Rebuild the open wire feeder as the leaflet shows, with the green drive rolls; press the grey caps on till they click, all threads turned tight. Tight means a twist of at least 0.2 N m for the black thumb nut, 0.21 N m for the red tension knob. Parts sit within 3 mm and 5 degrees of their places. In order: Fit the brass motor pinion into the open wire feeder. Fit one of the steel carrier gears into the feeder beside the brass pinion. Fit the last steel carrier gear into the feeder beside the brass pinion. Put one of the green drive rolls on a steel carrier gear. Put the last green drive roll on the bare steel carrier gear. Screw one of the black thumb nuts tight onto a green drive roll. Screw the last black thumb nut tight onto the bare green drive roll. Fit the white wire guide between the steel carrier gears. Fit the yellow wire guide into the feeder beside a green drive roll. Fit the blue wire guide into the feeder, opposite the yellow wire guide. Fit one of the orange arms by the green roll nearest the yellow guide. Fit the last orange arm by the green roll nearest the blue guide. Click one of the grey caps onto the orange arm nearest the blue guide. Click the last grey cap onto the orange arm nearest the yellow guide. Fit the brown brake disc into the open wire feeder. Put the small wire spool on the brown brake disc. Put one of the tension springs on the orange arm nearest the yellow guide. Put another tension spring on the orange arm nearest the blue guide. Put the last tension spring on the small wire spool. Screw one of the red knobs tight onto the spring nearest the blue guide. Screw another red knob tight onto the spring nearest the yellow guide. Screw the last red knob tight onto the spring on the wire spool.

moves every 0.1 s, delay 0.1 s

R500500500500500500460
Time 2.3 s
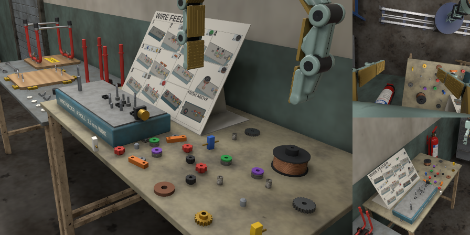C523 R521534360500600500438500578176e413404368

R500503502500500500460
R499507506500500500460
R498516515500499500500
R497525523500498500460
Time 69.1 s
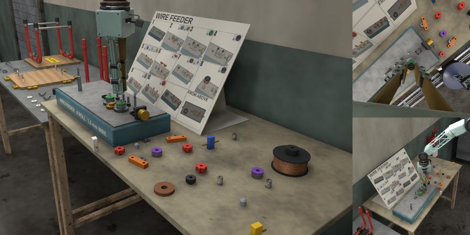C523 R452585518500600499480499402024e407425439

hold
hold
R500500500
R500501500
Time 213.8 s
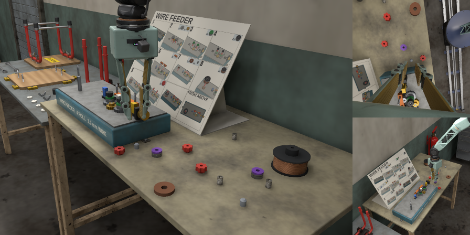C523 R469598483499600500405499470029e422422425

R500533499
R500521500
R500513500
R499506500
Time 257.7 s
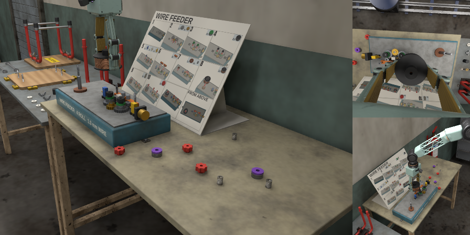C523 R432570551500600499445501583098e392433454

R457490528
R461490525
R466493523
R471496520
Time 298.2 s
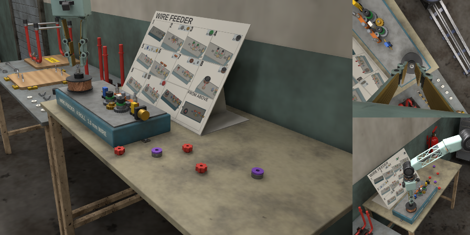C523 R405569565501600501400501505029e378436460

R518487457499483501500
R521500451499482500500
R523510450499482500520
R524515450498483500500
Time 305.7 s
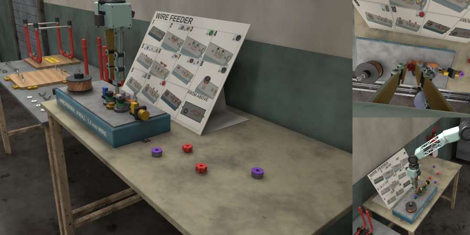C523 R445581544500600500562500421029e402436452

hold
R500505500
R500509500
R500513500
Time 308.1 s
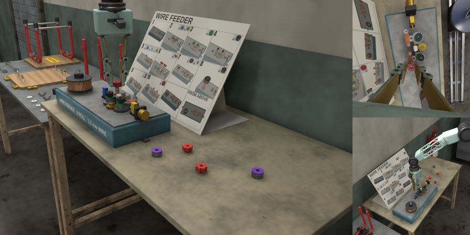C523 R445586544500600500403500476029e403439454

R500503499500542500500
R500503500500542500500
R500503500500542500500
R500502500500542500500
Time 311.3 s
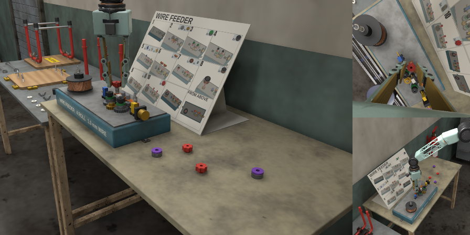C523 R445587544500600500597500523038e403439454

R500500500500458500500
R500500500500458500500
R500500500500459500500
R500500500500459500500
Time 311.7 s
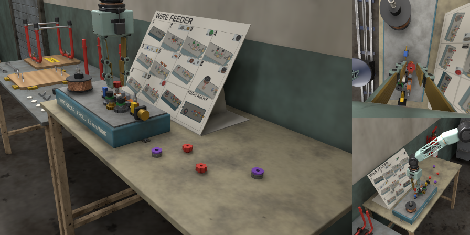C523 R445587544500600500571500570038e402439454

R500500500500459500500
R500500500500459500500
R500500500500459500500
R500500500500459500500
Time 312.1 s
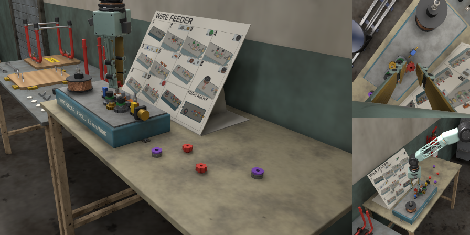C523 R445587544500600500518500598038e402439454

R500500500500459500500
R500500500499459500500
R500500500499459500500
R500500500500459500500
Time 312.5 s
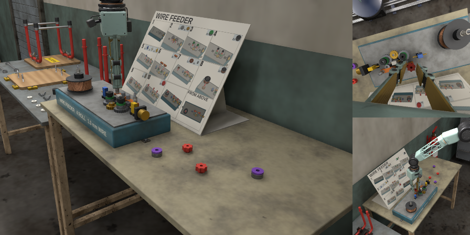C523 R445587544500600500459500591038e403439454

R500499500500459500500
R500500500500459500500
R500500500500459500500
R500500499500459500500
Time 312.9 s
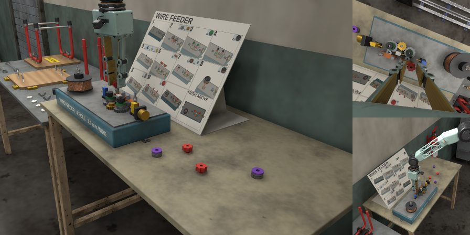C523 R445587544500600500414500551038e403439454

R500500500500459500500
R500500500500459500500
R500500500500459500500
R500500500500459500500
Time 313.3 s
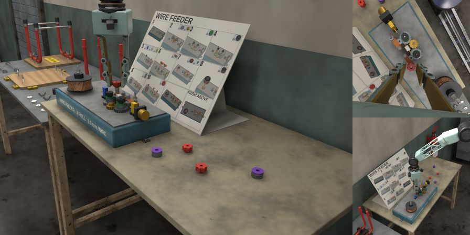C523 R445587544500600500400500492038e403439454

R500500500500459500500
R500500500500459500500
R500500500500459500500
R500500500500459500500
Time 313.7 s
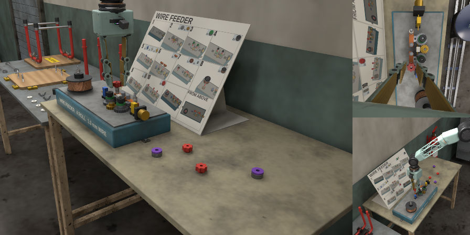C523 R445587544500600500423500436038e403439454

R500500500500459500500
R500500500500459500500
R500500500500459500500
R500500500500459500500
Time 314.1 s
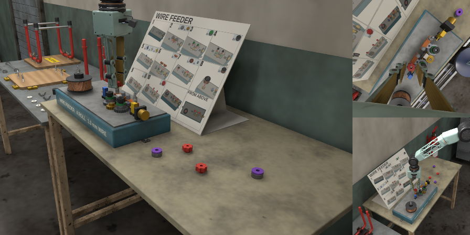C523 R445587544500600500473500404038e403439454

R500499500500459500500
R500500500500459500500
R500500500500459500500
R500500500500459500500
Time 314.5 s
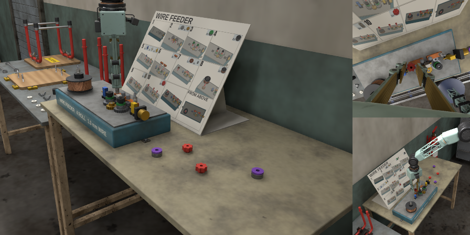C523 R445587544500600500533500406038e403439454

R500500500500459500500
R500500500500465500462
hold
R500500500500503500500
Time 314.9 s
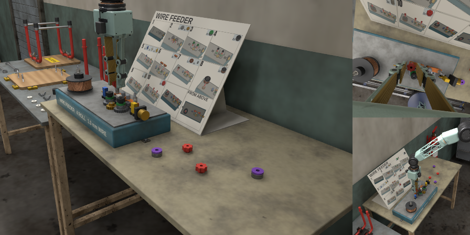C523 R445587544500600500577500437031e403439454

R500500500500523500500
R500500500500537500500
R500500500500542500500
R500500500500542500500
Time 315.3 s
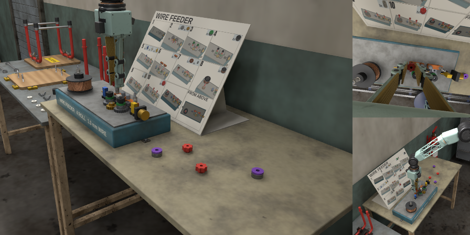C523 R445587544500600500549500413029e403439454

R500500500500541500500
R500500500500541500500
R500500500500541500500
R500500500500541500500
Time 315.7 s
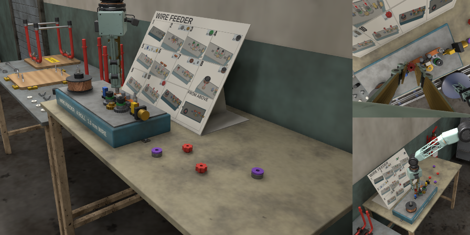C523 R445587544500600500482500402029e403439454

R500500500500541500500
R500500500500541500500
R500500500500541500500
R500500500500541500500
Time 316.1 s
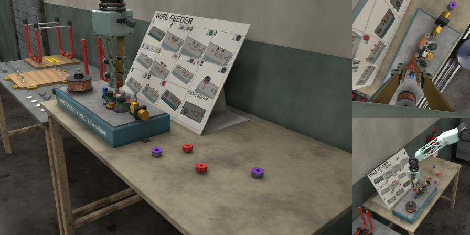C523 R445587544500600500435500424029e403439454

R500500500500542500500
R500500500500542500500
R500500500500541500500
R500500500500541500500
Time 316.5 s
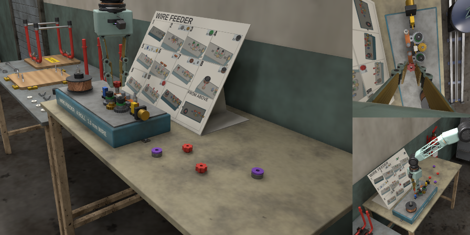C523 R445587544500600500403500476029e403439454

R500500500500541500500
R500500500500541500500
R500500500500541500500
R500500500500541500500
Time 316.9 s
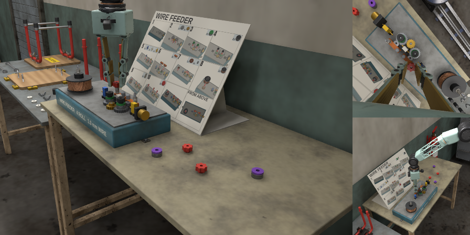C523 R445587544500600500410500543029e403439454

R500500500500541500500
R500500500500541500500
R500500500500541500500
R500500500500541500500
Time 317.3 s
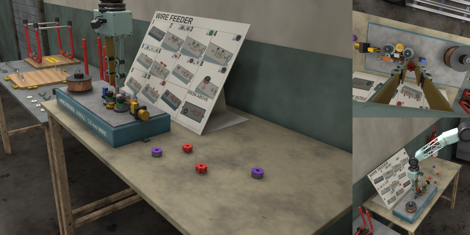C523 R445587544500600500444500583029e403439454

R500500500500541500500
R500500500500542500500
R500500500500541500500
R500500500500541500500
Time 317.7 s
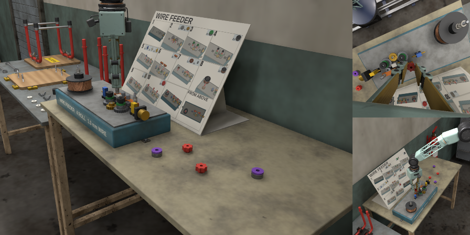C523 R445587544500600500502500600029e403439454

R500500500500541500500
R500500500500541500500
R500500500500541500500
R500500500500541500500
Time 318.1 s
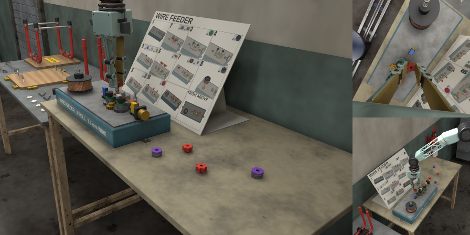C523 R445587544500600500559500581029e402439454

R500500500500542500500
R500500500500542500500
R500500500500541500500
R500500500500541501500
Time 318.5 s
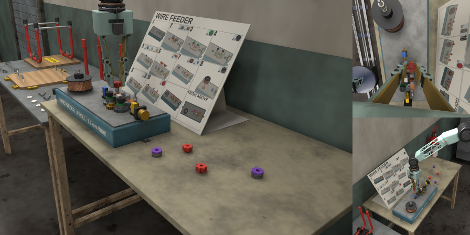C523 R445587544500600500597500525029e402439454

R500500500500541500500
R500500500500533500500
R500500500500518501500
hold
